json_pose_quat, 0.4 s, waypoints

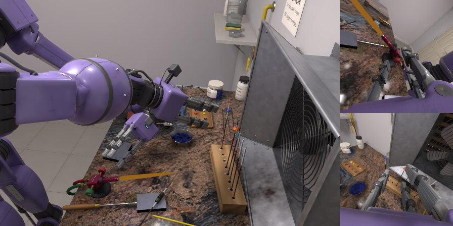R 667 -28 271, 79 39 -47, 44 -90 0, 39. L 406 -23 78, -54 -76 -36, -66 12 74, 39. Camera 567 -696 690, 1 84 -54, 100 2 4
{"right": {"position": [0.667, -0.028, 0.271], "rotation": [0.116, -0.835, -0.191, -0.502], "gripper": 0.039}, "left": {"position": [0.406, -0.023, 0.078], "rotation": [0.566, 0.664, -0.489, 0.009], "gripper": 0.039}}

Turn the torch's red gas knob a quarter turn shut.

{"right": {"position": [0.667, -0.027, 0.271]}, "left": {"position": [0.380, -0.057, 0.061]}}
